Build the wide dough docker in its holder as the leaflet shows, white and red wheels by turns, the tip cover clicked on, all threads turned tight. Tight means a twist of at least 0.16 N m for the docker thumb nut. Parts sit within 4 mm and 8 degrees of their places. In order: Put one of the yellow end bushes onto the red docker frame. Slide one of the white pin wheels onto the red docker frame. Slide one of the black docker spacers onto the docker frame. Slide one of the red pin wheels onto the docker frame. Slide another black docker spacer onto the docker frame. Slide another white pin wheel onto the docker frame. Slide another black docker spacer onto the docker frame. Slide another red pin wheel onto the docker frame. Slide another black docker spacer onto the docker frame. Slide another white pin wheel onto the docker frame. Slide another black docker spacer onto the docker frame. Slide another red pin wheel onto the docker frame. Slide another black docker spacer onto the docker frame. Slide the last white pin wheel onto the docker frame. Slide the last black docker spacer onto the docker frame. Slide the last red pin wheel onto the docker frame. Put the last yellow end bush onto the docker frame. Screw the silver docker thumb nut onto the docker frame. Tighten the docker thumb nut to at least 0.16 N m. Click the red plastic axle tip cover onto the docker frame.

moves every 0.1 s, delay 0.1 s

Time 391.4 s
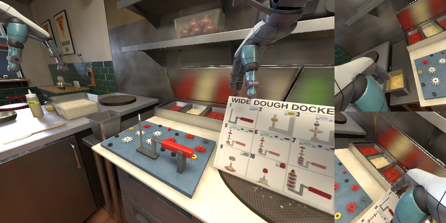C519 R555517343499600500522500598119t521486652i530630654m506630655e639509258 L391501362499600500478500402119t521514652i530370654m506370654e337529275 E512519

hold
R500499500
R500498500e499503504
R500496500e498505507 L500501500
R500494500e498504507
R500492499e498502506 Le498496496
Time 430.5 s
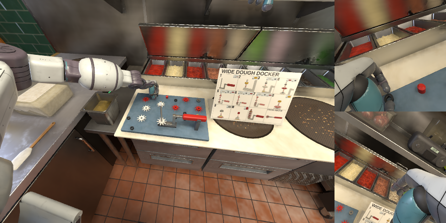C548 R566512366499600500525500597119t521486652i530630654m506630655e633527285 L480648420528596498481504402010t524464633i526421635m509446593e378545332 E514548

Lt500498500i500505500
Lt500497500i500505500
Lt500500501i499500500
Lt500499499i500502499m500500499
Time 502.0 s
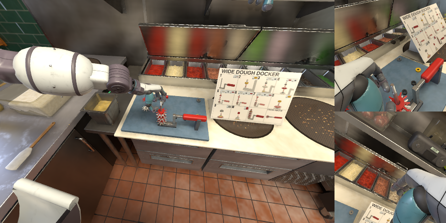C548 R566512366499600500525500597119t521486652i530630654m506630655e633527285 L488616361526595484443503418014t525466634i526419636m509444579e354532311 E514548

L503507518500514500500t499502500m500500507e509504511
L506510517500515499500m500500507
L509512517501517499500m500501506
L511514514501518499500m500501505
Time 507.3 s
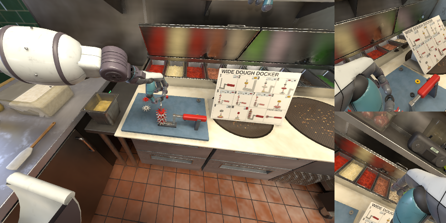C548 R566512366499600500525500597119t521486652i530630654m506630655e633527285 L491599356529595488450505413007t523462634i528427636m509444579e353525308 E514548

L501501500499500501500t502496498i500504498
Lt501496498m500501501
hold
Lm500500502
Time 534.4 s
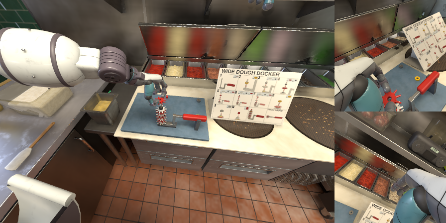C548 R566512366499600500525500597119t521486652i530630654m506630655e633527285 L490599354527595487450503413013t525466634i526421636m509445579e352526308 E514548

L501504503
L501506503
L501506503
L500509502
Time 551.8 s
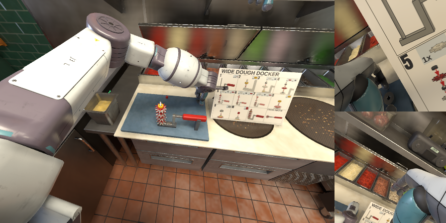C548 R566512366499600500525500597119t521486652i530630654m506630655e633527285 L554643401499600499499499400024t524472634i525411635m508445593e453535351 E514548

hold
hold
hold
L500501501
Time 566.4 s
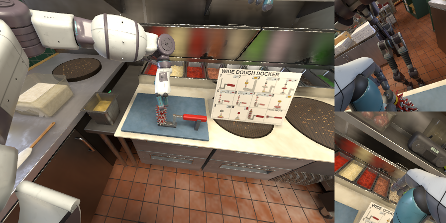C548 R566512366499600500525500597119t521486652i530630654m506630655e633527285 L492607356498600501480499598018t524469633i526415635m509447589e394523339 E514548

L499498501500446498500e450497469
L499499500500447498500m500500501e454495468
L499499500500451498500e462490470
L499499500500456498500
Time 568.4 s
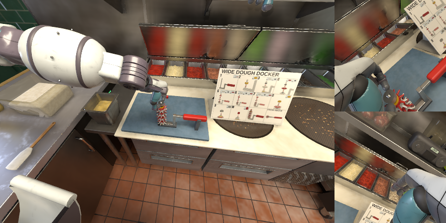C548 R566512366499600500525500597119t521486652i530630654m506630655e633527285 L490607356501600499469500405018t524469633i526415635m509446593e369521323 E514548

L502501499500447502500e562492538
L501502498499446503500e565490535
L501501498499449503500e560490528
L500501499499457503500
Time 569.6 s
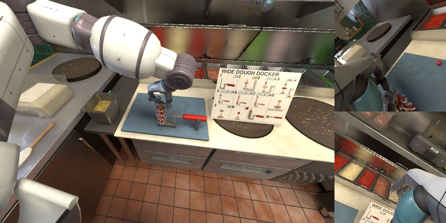C548 R566512366499600500525500597119t521486652i530630654m506630655e633527285 L490607355500600500580500440018t524469633i526416635m509446593e406515342 E514548

L500500501500504500500t501500500i500505500
L500500500500505500500t500500501i500505500
L500500500500507500500i501505500
L500500500500511500500t500498499i500501499e493496496
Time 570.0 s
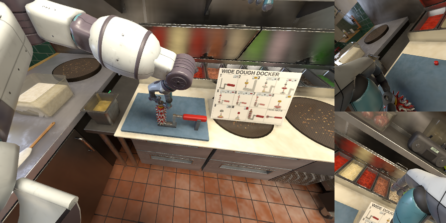C548 R566512366499600500525500597119t521486652i530630654m506630655e633527285 L490606356500600500577500436015t524469633i526422636m509446593e405515342 E514548

L501501499500519499500t500494498i501503498m500500497
L500500499500529499500t500491497i501506496m500501496e476495488
L499501499500542499500t500491497i501509496m500500496
L499500499500552499500t500491497i502511496m500500496e446502473
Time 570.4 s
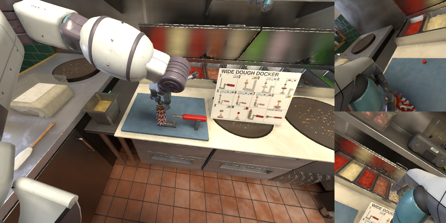C548 R566513367499600500525500597119t521486652i530630654m506630655e633527285 L490607356499600500557500418012t525466633i526422635m509446590e399514339 E514548

L498500499500555499500m500500496e440505467
L498500500501554498500m500500496
L498500500500550497500m500500496e446513463
L498500501500546498500
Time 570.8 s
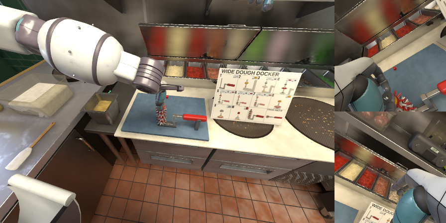C548 R566512366499600500525500597119t521486652i530630654m506630655e633527285 L491607356498600500484499401012t526466633i527422636m509446585e377515328 E514548

L499500501500541498500m500500496e469504474
L500500500499536498500e482497482
L500500501499531498500e489488487
L500500501499529498500m500498498
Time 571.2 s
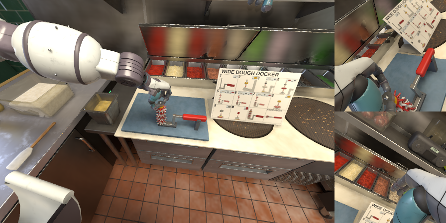C548 R566513367499600500525500597119t521486652i530630654m506630655e633527285 L491607356498600501430499428012t526466633i527422636m509446580e365516318 E514548

L500500501499528499500
L500500502499527499500e499503500
L500500502499525499500e496517502
L500499501499525499500e495529504
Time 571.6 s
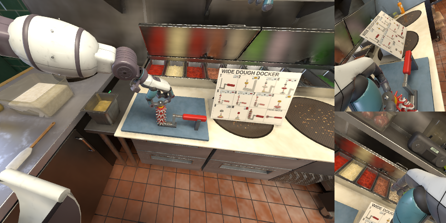C548 R566512366499600500525500597119t521486652i530630654m506630655e633527285 L491607356499600501407499462012t526466633i527422636m509444578e364513316 E514548

L500499501499526499500e497534506
L500499501499530500500e502536510
L500499501499533500500
L501500500499535499500
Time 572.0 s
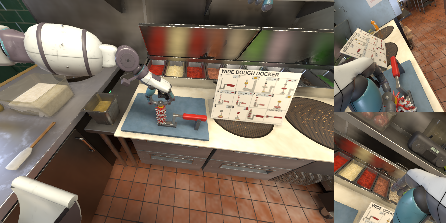C548 R566513366499600500525500597119t521486652i530630654m506630655e633527285 L491607356499600501400500494012t525465633i527421636m509444578e363527319 E514548

L501500500499540499500e525513523
L501500500499547500500
L502500500499553501500e543506533
L502500500500556501500e550502534
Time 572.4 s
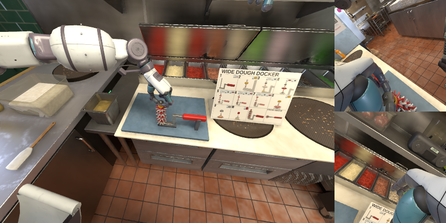C548 R566512366499600500525500597119t521486652i530630654m506630655e633527285 L491607356501600501417500556012t525465633i527422636m509444578e372533328 E514548

L503500499500557501500e553499532
L502500498500557501500
L502500498500558501500e553490525
L502501498500558502500e549485520
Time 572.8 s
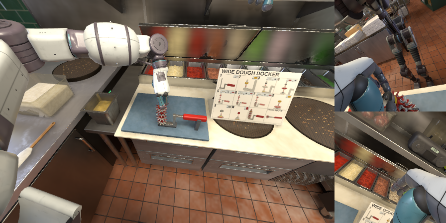C548 R566512366499600500525500597119t521486652i530630654m506630655e633527285 L491607356502600501484500599012t526466634i527422636m509444578e391534339 E514548

L502500498501557502500e544487516
L502501498501557502500e539478511
L501501498501552501500e532471506
L501500498502542501500e525465501
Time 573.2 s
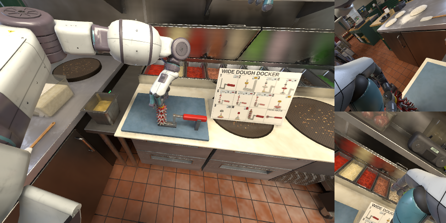C548 R566512366499600500525500597119t521486652i530630654m506630655e633527285 L491607355501600499563500578012t526465633i527422636m509444578e408528345 E514548

L501501498501527501500
L502501499501512501500
L502501500
hold
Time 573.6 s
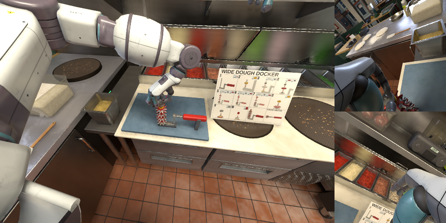C548 R566513367499600500525500597119t521486652i530630654m506630655e633527286 L490607355500600499589500545012t526465633i527421636m509444578e414519346 E514548

L501500500500500500500
Lt498492497
hold
hold
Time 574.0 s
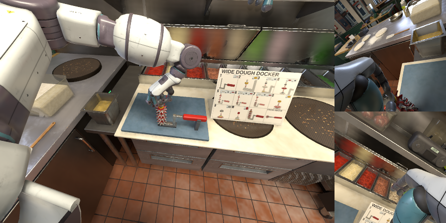C548 R566513366499600500525500597119t521486652i530630654m506630655e633527285 L490607355500600499589500545012t526465633i527421636m509444578e414519346 E514548

hold
L500500500
hold
hold
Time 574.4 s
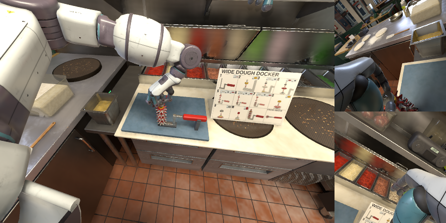C548 R566513366499600500525500597119t521486652i530630654m506630655e633527285 L490607355500600499589500545012t525465633i527421636m509444578e414519346 E514548

hold
L501500500500499500500t499495498i501508497
L502501500500498500500t500499499i500502499
L502501499501497500500t500501500i500499500
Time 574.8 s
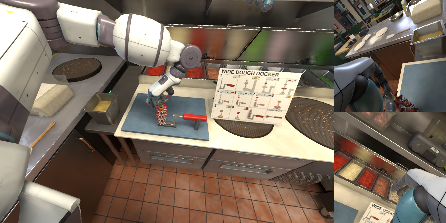C548 R566513366499600500525500597119t521486652i530630654m506630655e633527285 L490607355500600499589500546012t524465633i527421636m509444578e414519346 E514548

L502501499501495500500
L501500499500490500500t500502500i500499500
L501500500499482500500t500502500i500499500
L501500501500467500500t500504500i499497500e490504498
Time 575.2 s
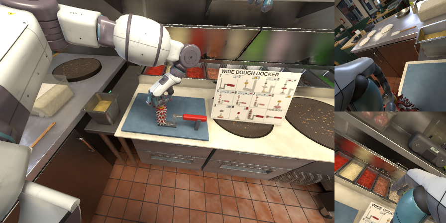C548 R566513367499600500525500597119t521486652i530630654m506630655e633527285 L491607355500600500585500553015t525467633i526419636m509444578e414520346 E514548

L501500501500454500500i499496499
L501500502499448500500m500501502e474506493
L500500502499446500500t500499500m500501507
L500499502499446500500t500498500m500500507e461504485
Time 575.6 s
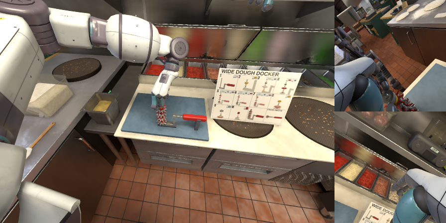C548 R566512366499600500525500597119t521486652i530630654m506630655e633527285 L491607355499600501531500595020t524470633i525415635m509445580e407522344 E514548

L499499502499446499500m500500507e456502481
L499498502499446499500m500500507
L498501501499446499500m500501506e450502474
L499499501500446498500e451496470
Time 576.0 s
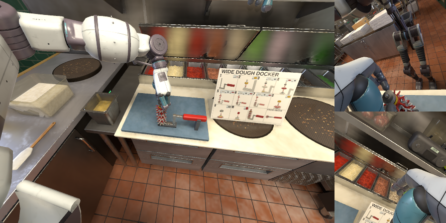C548 R566513367499600500525500597119t521486652i530630654m506630655e633527285 L491608356498600500463499593018t524469633i525415635m509445589e390524338 E514548

L499499501501447498500m500500502
L498499500500451498500e460491469
L499499499500456498500
L500499499501461499500e478482477
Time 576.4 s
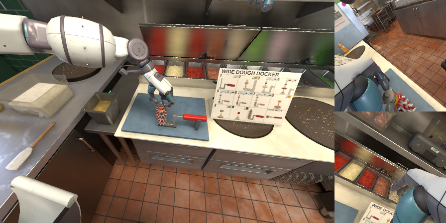C548 R566512366499600500525500597119t521486652i530630654m506630655e633527285 L491607357499600499406499534018t524468633i525415635m509446593e373520326 E514548

L500501499501468499500e488479483
L500500500501474499500
L500500500501476500500e502470491
L499501499500476500500
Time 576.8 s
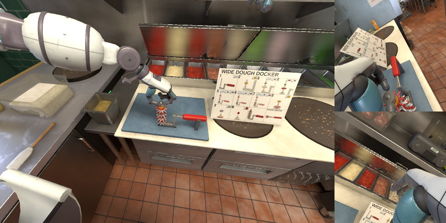C548 R566513367499600500525500597119t521486652i530630654m506630655e633527285 L491608357499600499400499494018t524468633i525415635m509445593e367512319 E514548

L499500499500477500500e504474493
L499500498501478500500e498493495
L500500498501479500500e492512498
L499500500501479500500e488524500
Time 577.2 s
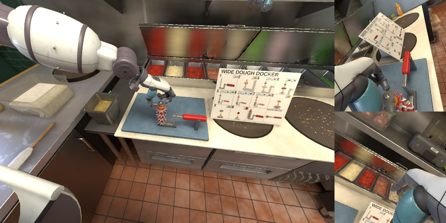C548 R566513367499600500525500597119t521486652i530630654m506630655e633527285 L490608356500600499410499457018t524468633i525415635m509445593e368503317 E514548

Re500501501 L498500501501478501500e488530501
L498500500501472501500e492529504
L499499500501466500500
L500500500501462500500
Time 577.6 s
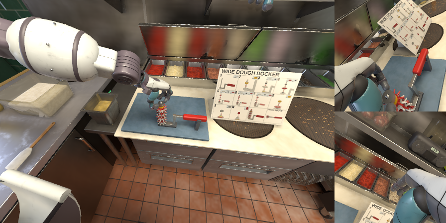C548 R566512366499600500525500597119t521486652i530630654m506630655e633527285 L490607356500600499432499427018t524468633i525415635m509445593e365514317 E514548

L501501499500459501500e530497524
L501501499500455502500
L501501499500451502500e550488534
L501502499500448502500
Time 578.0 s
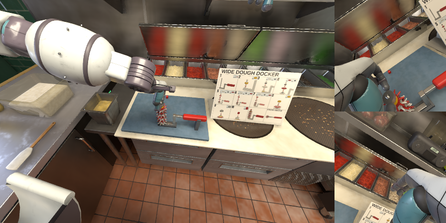C548 R566513366499600500525500597119t521486652i530630654m506630655e633527285 L490607356501600499488499401018t524468633i525415635m509445593e374515326 E514548

L501501499500447503500e563491534
L500502498499447503500
L501500499499453503500e550500523
L500501499499462503500
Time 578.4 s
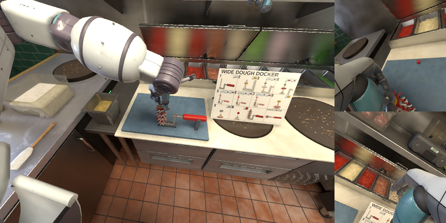C548 R566513367499600500525500597119t521486652i530630654m506630655e633527285 L490608356502600500560499420018t524469633i525415635m509445593e396513338 E514548

L499500500499477503500
L499499500499491502500
hold
hold
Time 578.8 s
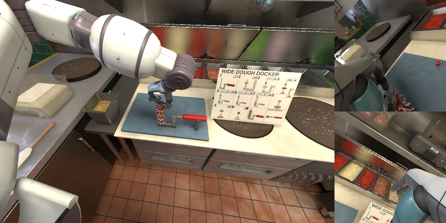C548 R566512366499600500525500597119t521486652i530630654m506630655e633527285 L490607356501600500580500440018t524469633i525415635m509445593e406514342 E514548

L500500500
Li500503500
L501500500500501501500i501505500
L501500500500502500500i501505500
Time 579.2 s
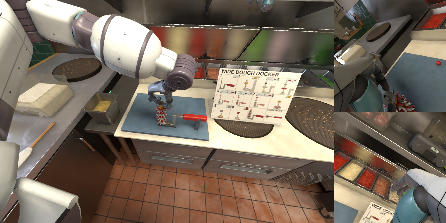C548 R566513366499600500525500597119t521486652i530630654m506630655e633527285 L490607356500600500580500440018t524469633i525417635m509445593e406514342 E514548

L500500500500504500500i501505500
L499500499500506500500i500505500
L500500499500507500500i500501500
L500500500500512500500t500496498i500503498m500500499e493496496
